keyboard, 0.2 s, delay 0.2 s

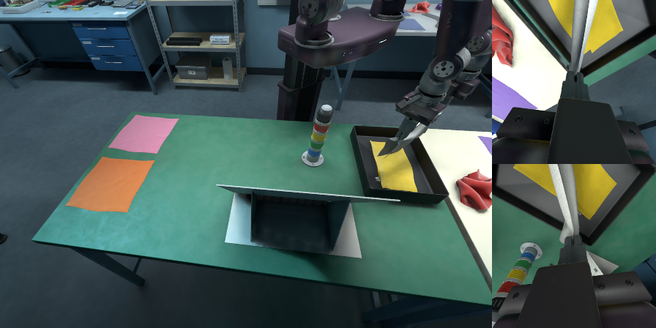R 477 488 526, 0 100 0, 56 0 -83, 2. L 645 488 643, 1 100 -1, -57 1 82, 2. Base. Camera 1503, -3 76 65, 100 4 0

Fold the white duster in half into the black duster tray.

R> d18 f1 s10 q6 x2 L> d4 f1 w5 q6 x2
